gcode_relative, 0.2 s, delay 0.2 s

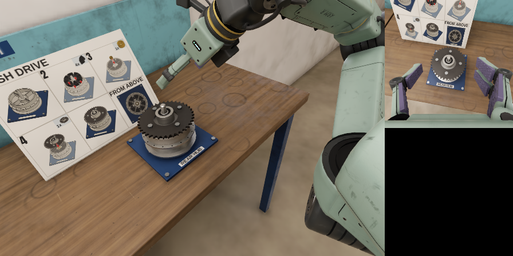R 573 106 271, 66 26 -70, 38 -92 2, 100. Base. Camera 184 275 492, 67 -31 -67, -50 -86 -10

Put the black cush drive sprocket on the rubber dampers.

M2
